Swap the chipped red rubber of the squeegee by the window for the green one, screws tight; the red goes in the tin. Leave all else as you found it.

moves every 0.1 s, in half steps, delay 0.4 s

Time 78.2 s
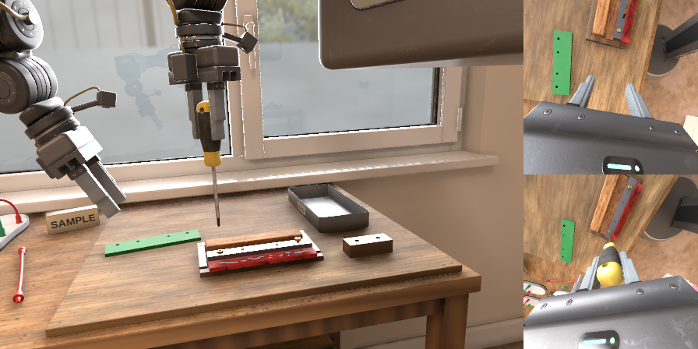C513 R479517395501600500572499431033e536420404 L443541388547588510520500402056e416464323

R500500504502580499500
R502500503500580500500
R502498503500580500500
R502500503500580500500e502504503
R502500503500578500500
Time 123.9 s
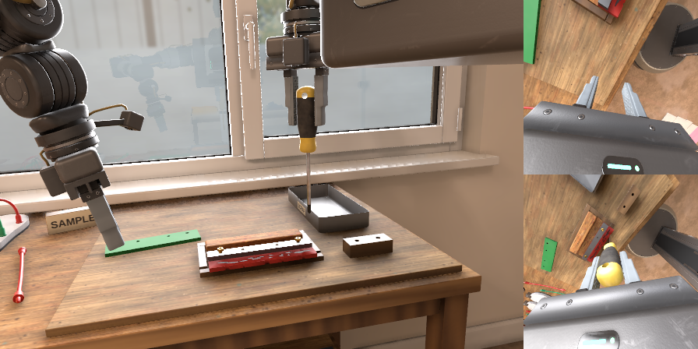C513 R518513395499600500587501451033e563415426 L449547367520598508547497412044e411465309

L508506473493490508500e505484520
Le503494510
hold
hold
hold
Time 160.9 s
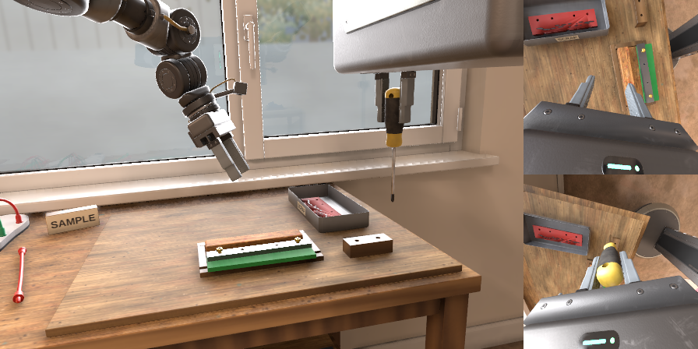C513 R554516413500600500562500422033e612418417 L486540426547588492483500401056e435457379

R500498500 B500500563
B500500553
L503498501 B500500542
R505500502 B500500529
L504498502 B500500514
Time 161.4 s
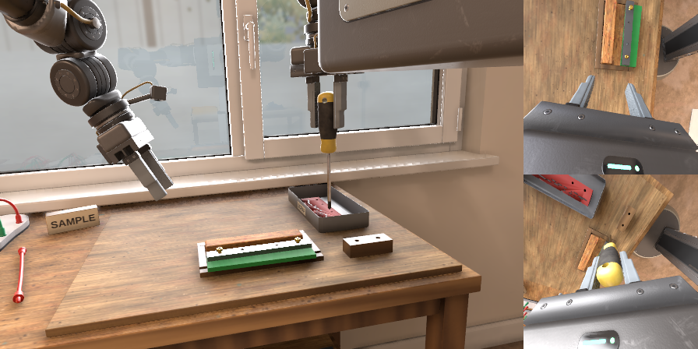C513 R525516406500600500581500441033e579418426 L455540401548588505510500400056e419457342

R505500504 L505500504
hold
hold
hold
hold
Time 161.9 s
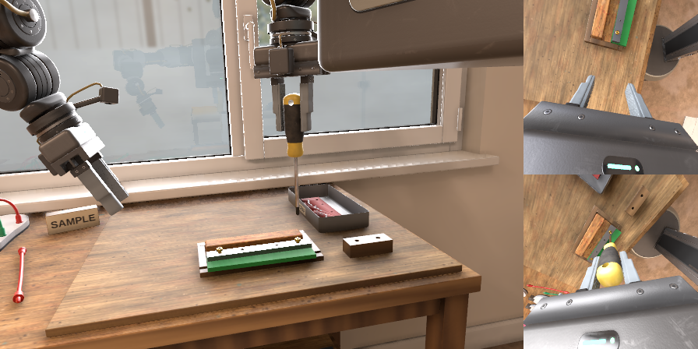C513 R513516401500600500587500451033e561418426 L445540388547588510521500402056e415457321

hold
hold
hold
hold
hold
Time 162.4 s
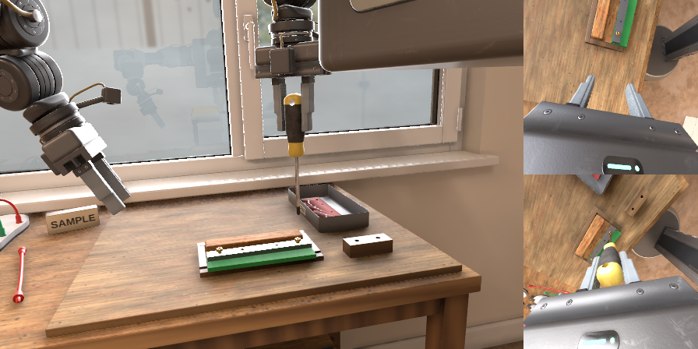C513 R513516402500600500587500451033e562418427 L445540388547588510521500402056e415457322

R499516498500484500500
R500534496500468500500
R500540496500460500500
R500536496500458500500
R501528497500460500500
R501520497500458500500
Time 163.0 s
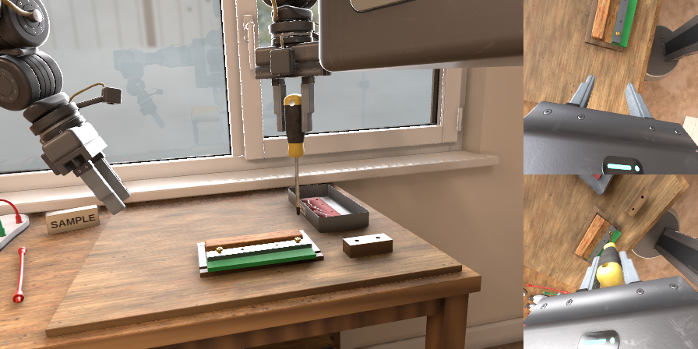C513 R513517402500600500589500454033e562418427 L445540388547588510521500402056e415457322

R502510499500452500500
R502504499500450500500
R503506501500466500500
R500510500500492500500
R500508500500532500500
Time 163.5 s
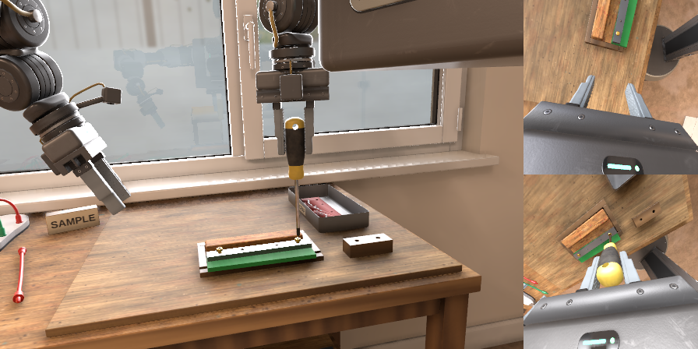C513 R513526401500600500599500489033e558423427 L445540388547588510521500402056e415457322

R498508501500566500500
R498506501500582500500e501516506
R497506502500588500500
R497506502500588500500
R498506504500588500500
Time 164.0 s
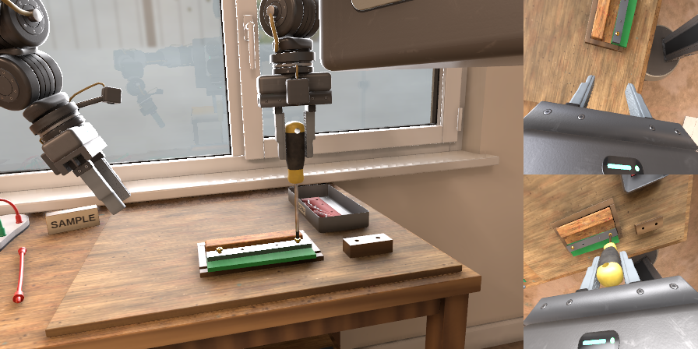C513 R513527400500600500600500505033e558424426 L445540388547588510521500402056e415457322

R498506504500588500500
R499506503500586500500e504514507
R499506503500588500500
R500506504500588500500
R500506504500588500500
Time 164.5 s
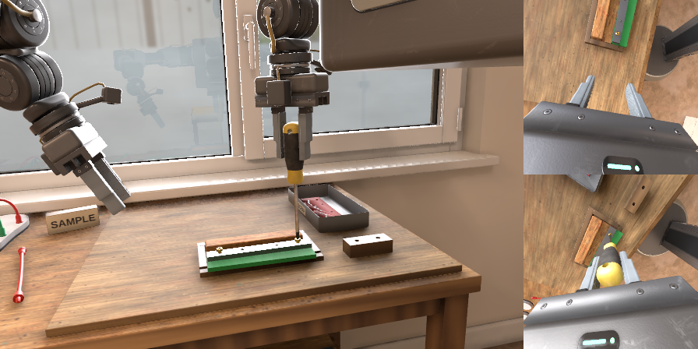C513 R512527401500600500576500435033e558428428 L445540388547588510521500402056e415458322

R500506504500588500500
R501506506500588500500
R501506506500588500500
R502506503500588500500e502512503
R502506503500588500500e498490497
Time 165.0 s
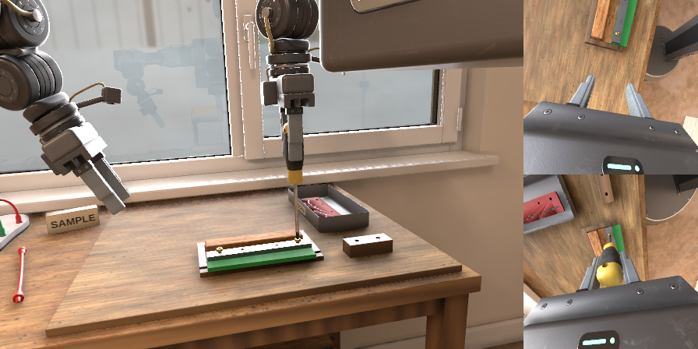C513 R512527402500600500510500401033e559431430 L445540388547588510521500402056e415458322

R504506502500586500500
R504506502500586500500
R504506502500586500500
R504506502500588500500e499498498
R505506502500588500500e497488495
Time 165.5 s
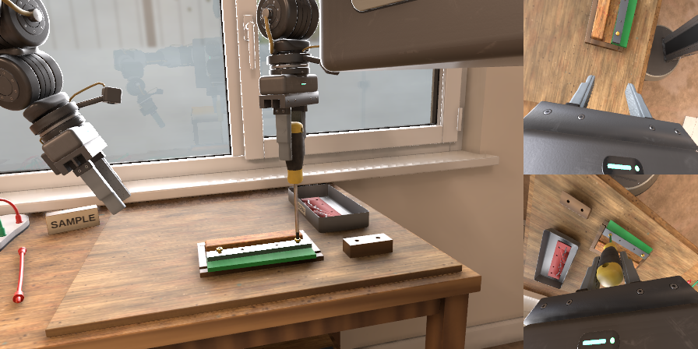C513 R512527403500600499438500422033e560433431 L445540388547588510521500402056e415457322

R504506500502588499500
R504506500500588500500
R505506502500588500500
R505506502500588500500e499496498
R504506500500586500500e498488497
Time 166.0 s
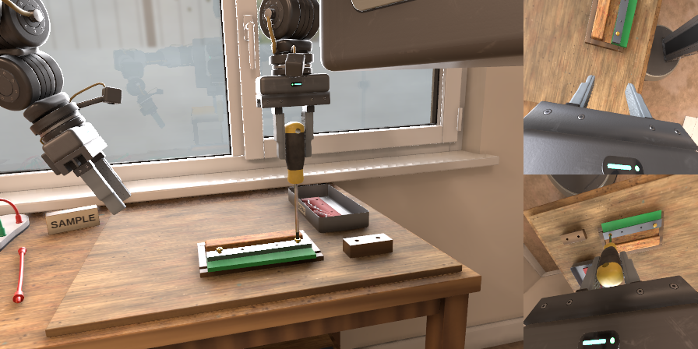C513 R513527403500600500401500487033e561433431 L445540388547588510521500402056e415457322

R503506498500588500500
R503506498501588497500
R502506499499586498500e497506499
R503506498500588500500e494492494
R502506496500588500500
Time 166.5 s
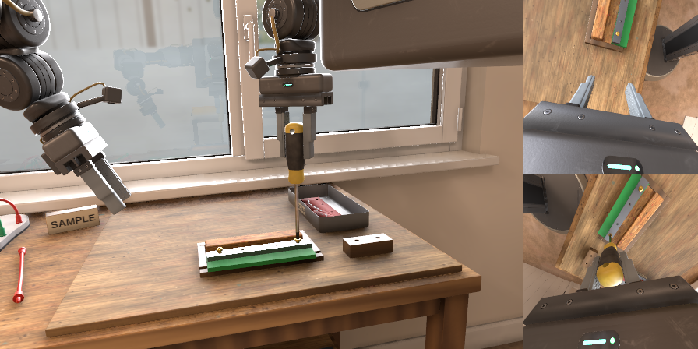C513 R514527403499600500419500559033e562433432 L445540388547588510521500402056e415457322

R502506496502580499500
R501506497499554498500
hold
R500506500500506500500
Re496498498
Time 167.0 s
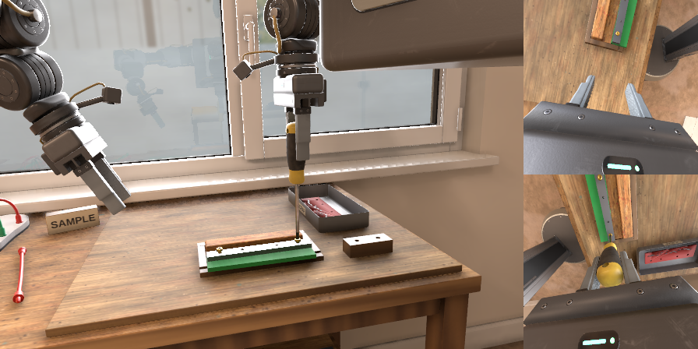C513 R515527402499600500483500599033e562433432 L445540388547588510521500402056e415458322

hold
hold
hold
R501496502500496500500
R501490502500486500500
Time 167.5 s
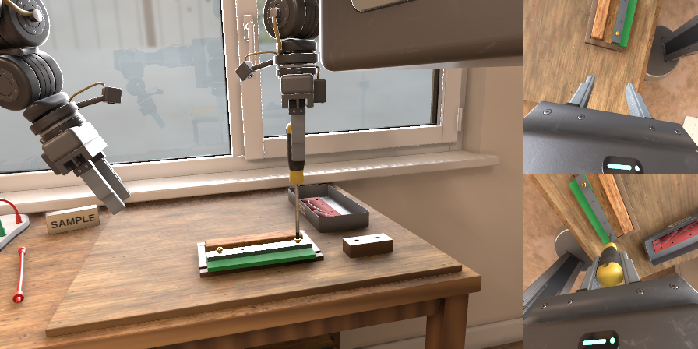C513 R515527402500600500507500600033e562434432 L445540388547588510521500402056e415457322

R499488503500458500500
R498492501500430500500
R499498503500414500500e496484493
R499500503500410500500
R498500504500410500500
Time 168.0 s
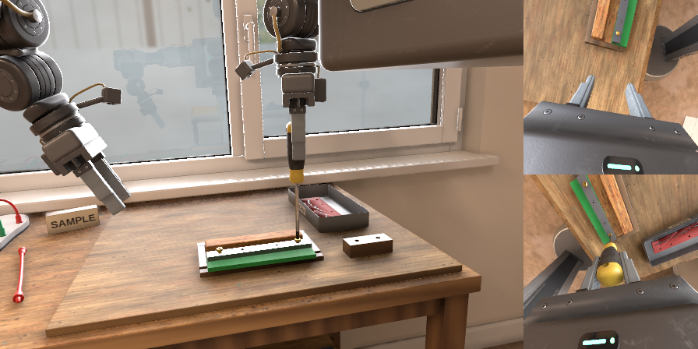C513 R515527402500600500502500600033e562433432 L445540388547588510521500402056e415457322

R497498502500412500500
R497500502500410500500e496482493
R498500501500408500500
R498498501500410500500
R497498499500410500500
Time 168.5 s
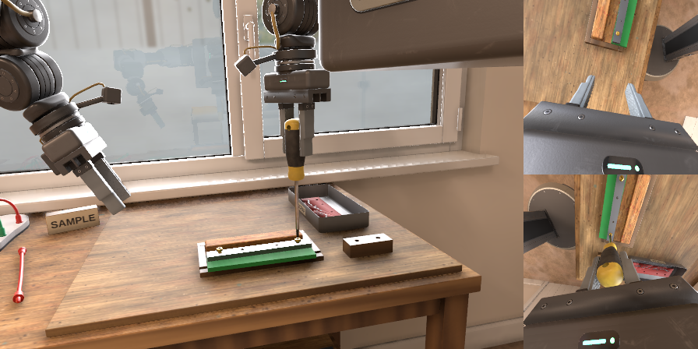C513 R514526403500600500435500576033e561430431 L445540388547588510521500402056e415457322

R496500500500408500500e495480491
R496500500501408502500
R496498498501410502500
R498500497500410500500
R499500498500410500500e493482488
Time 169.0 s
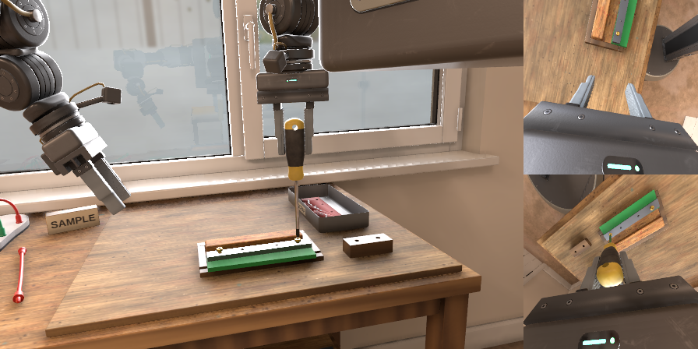C513 R513526403500600500400500506033e560426429 L445540388547588510521500402056e415457322

R496498498500410500500
R498498497500410500500
R500498496500410500500
R500500496498410501500e493484488
R501500497500410500500
